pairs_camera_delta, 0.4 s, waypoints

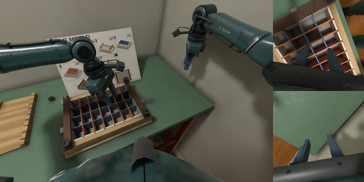R 246 -130 566, 0 70 72, 29 -69 67, 44. L -99 30 465, 25 72 65, -25 70 -67, 44. Base. Head 3 46. Camera 480, 0 -70 -72

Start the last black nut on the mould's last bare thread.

R: position x=+0 y=+0 z=+0 rotation rx=-0.1 ry=+0.0 rz=+0.0 | L: position x=-147 y=-26 z=+32 rotation rx=+0.7 ry=-8.9 rz=-0.4 | base forward=+0 left=+0 turn_left=+0.0 | head pan=+0.1 tilt=+0.0
